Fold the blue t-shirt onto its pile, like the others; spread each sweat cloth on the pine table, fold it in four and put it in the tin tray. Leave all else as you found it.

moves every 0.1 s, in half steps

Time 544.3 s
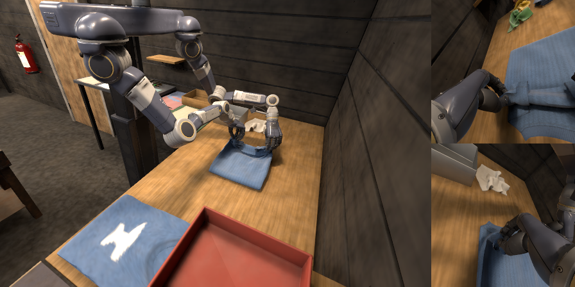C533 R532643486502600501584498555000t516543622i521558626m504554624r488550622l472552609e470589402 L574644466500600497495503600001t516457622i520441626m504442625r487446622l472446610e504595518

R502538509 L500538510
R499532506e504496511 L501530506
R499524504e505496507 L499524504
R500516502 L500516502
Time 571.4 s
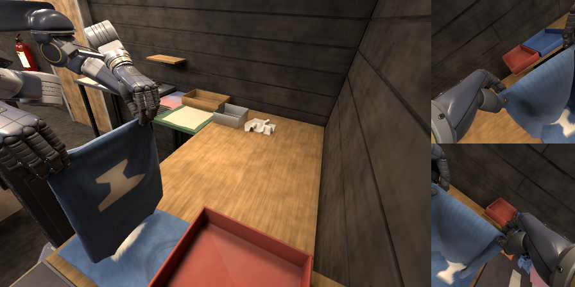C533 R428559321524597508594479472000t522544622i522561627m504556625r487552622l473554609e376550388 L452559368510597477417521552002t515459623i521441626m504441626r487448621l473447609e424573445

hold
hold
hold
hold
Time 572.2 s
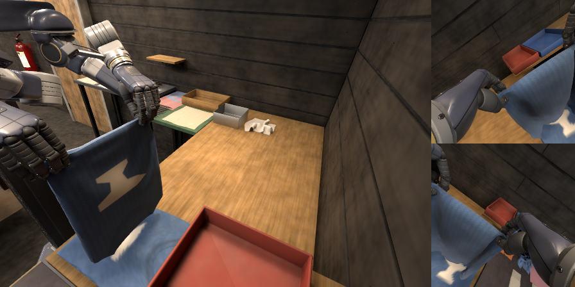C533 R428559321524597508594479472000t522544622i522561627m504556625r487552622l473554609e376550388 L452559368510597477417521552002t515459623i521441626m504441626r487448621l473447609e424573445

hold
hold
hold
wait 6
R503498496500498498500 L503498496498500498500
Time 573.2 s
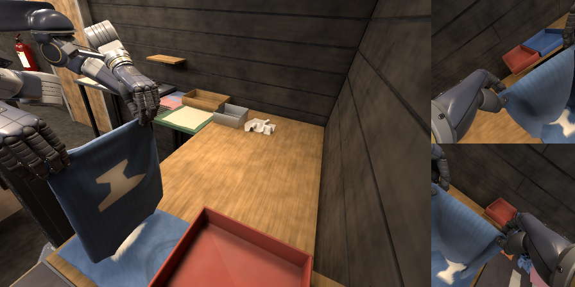C533 R428559321524597508594479472000t522544622i522561627m504556625r487552622l473554609e376550388 L452559368510597477417521552002t515459623i521441626m504441626r487448621l473447609e424573445

R510498490499498496500 L510498492
R518498483499498494500 L519498485497500495500
R527498479499496494500t497521490 L527496479495502493500
R531498476498494491500 L531498476496502491500
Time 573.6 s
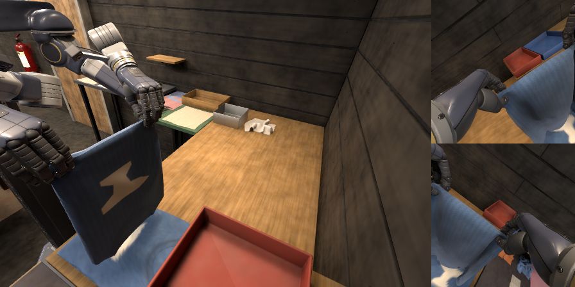C533 R433559318527596508593476474000t522544622i522561627m504556625r487552622l473554609e378550384 L457559365513596475418525552002t515459623i521441626m504441626r487448621l473447609e424574445

R534498474498494489500 L535498476496500491500
R534498472498494489500r500499500e516492472 L535496476494500491500
R534496472498494489500m501493497 L536496474494502491500
R534496474498494489500 L534496474494502491500
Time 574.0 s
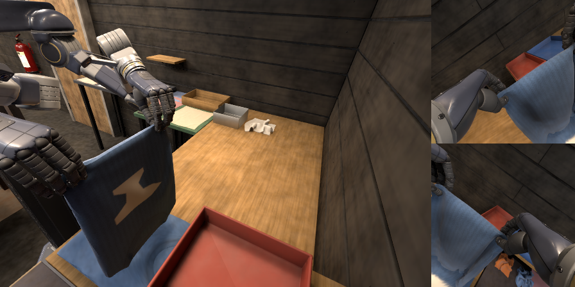C533 R442559312534594508593469479000t522544622i522561627m504556625r487551622l473554609e382548378 L465559359518594471421532552002t515459623i521441626m504441626r487448621l473447609e424573443

R534496472498494489500 L535496476494500491500
R534498472498494489500m500493497 L535496476494500491500
R536498472496494489500 L536496474494502491500e505492495
R536498474498494489500 L536496474494502491500
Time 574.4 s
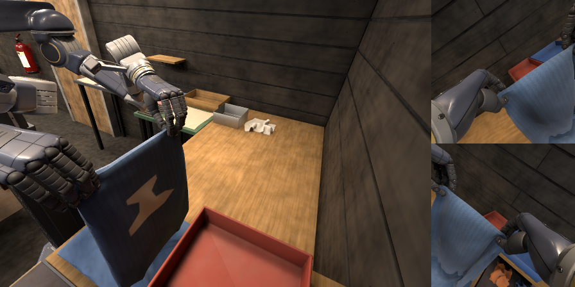C533 R449558307539592508591462484000t522544622i522561627m504556625r487551622l473554609e384548371 L473558354523592467423538551002t515459623i521441626m504441626r487448621l473447609e425573441

R534496474498494489500l500499500e510492467 L535496476494502491500
R531496476498496489500t496521490e510488469 L531498478493500493500
R527496479498496489500 L528498481495500493500
R520496483498496491500 L521496486497500493500
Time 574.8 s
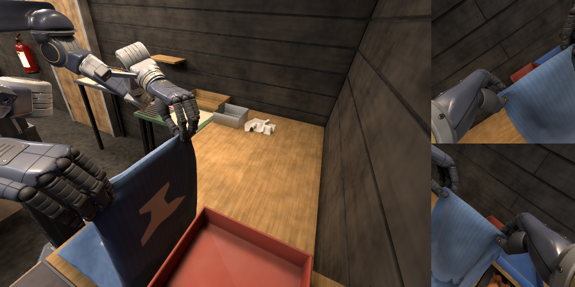C533 R458558301545589508589456488000t523544622i521561627m504556625r487551622l473553609e386547365 L482558349528589463426544550002t515459623i521441626m504441626r487448621l473447609e425571439

R512498488 L512496490497500495500
hold
R498496500 L498498500
hold
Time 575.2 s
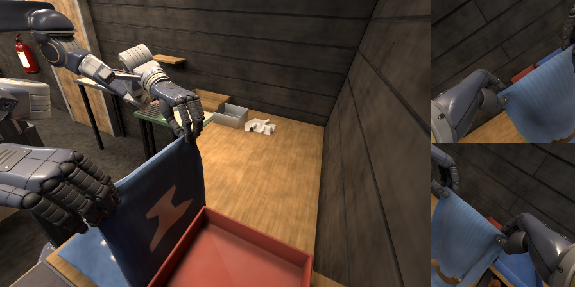C533 R461558299548588508588453490000t523544622i521562627m504556625r487551622l473553609e387547363 L485558346530587462427547550002t515459623i521441626m504441626r487448621l473447609e425571439

hold
hold
hold
hold
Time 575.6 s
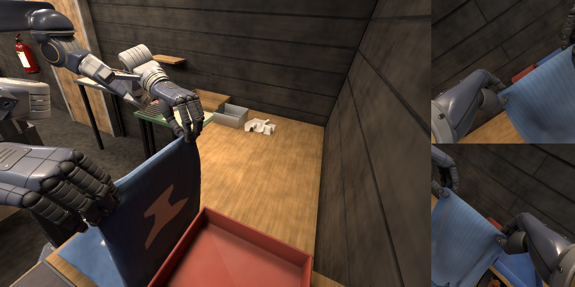C533 R461558299548588508588453490000t523544622i521562627m504556625r487551622l473553609e387546363 L485558346530587462427547550002t515459623i521441626m504441626r487448621l473447609e425571439

hold
hold
hold
hold
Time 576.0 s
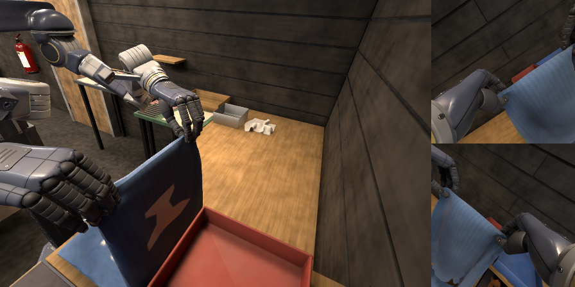C533 R461558299548588508588453490000t523544622i521562627m504556625r487551622l473553609e387547363 L485558347530587462427547550002t515459623i521441626m504441626r487448621l473447609e425571439

hold
hold
hold
hold
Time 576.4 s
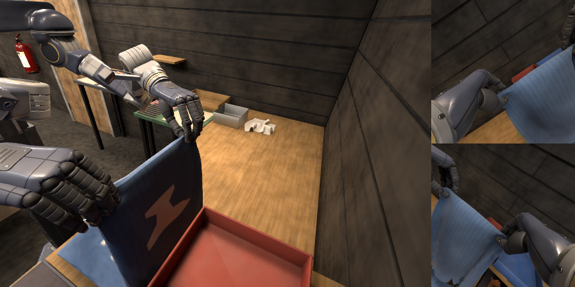C533 R461558299548588508588453490000t523544622i521562627m504556625r487551622l473553609e387547363 L485558346530587462427547550002t515459623i521441626m504441626r487448621l473447609e425571439

hold
hold
hold
hold
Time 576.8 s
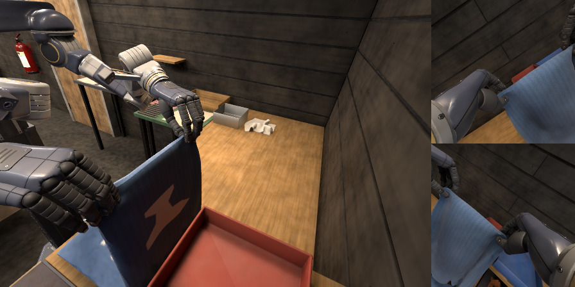C533 R461558299548588508588453490000t523544622i521562627m504556625r487551622l473553609e387547363 L485558346530587462427547550002t515459623i521441626m504441626r487448621l473447609e425571439

hold
hold
hold
hold
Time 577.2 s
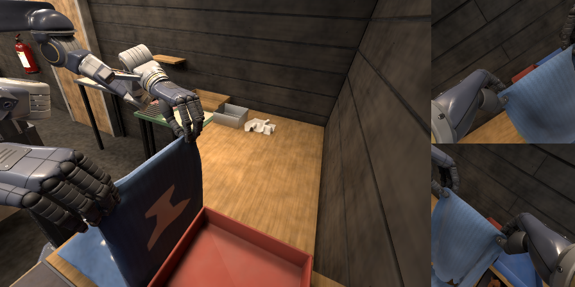C533 R461558299548588508588453490000t523544622i521562627m504556625r487551622l473553609e387547363 L485558346530587462427547550002t515459623i521441626m504441626r487448621l473447609e425571439

R502500498 L502498498
R507502495 L507500495
R512502492 L512502492
R514504491 L516504491
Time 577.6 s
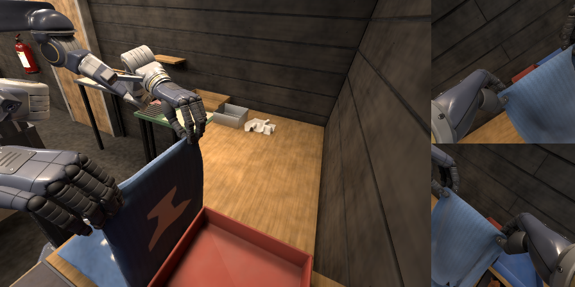C533 R463558298547588508588453490000t523544622i521562627m504556625r487551622l473553609e387547361 L487558346530588462427547550002t515459623i521441626m504441626r487448621l473447609e426570438

R516506489 L516506491
R516510489 L516510491
R514514492500500498500 L514514492
R509520496 L509518496
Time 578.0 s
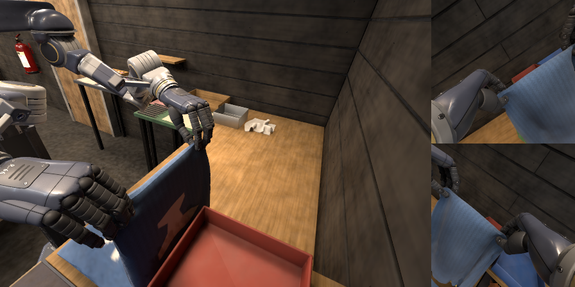C533 R467561296548588509588453490000t523544622i521562627m504556625r487551622l473553609e387547358 L491561343530588462427547550002t515459623i521441626m504441626r487448621l473447609e426570436

R503526496 L505528497
R500534498 L500536498
R500538498e496514497 L498536500
R498536500e498510498 L498534500
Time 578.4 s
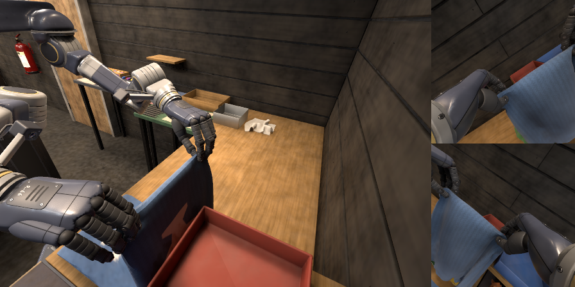C533 R468568295548587508588453490000t523544622i521562627m504556625r487551622l473553609e387550358 L492567343530588462427547550002t515459623i521441626m504441626r487448621l473447609e424573436

R491528504 L493530503
R484522507 L484524507
R473518513 L473516513
R464516517 L466516518e484520519
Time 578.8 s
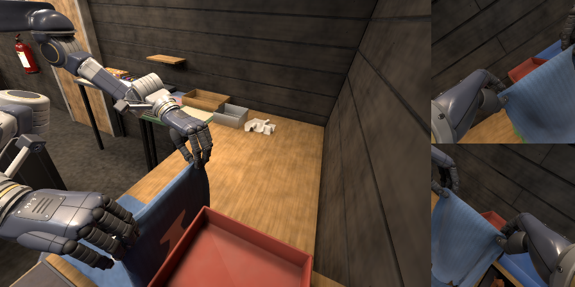C533 R465575296548587508588453490000t523544622i521562627m504556625r487551622l473553609e385554360 L489574344530587462427547550002t515459623i521441626m504441626r487448621l473447609e421578438

R464514517 L464514517
R466512516 L466512518
R466510516 L466510516
R466510516 L466510516498500498500
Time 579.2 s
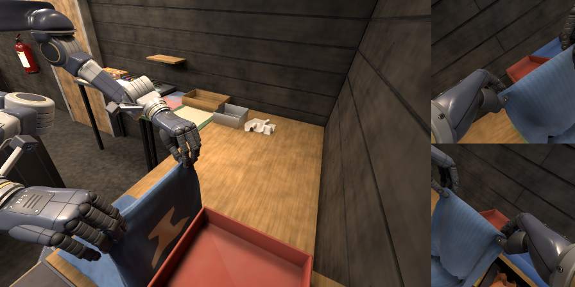C533 R458578300548587508587453490000t523544622i521562627m504556625r487551622l473553609e383558366 L482578348530587462427547550002t515459623i521441626m504441626r487448621l473447609e416583442

R466510516500500498500 L466510516
R466510516e490512518 L466510516
R468512516500498498500e492506519 L468510516
R469514514500498498500e491512517 L469514514500500498500
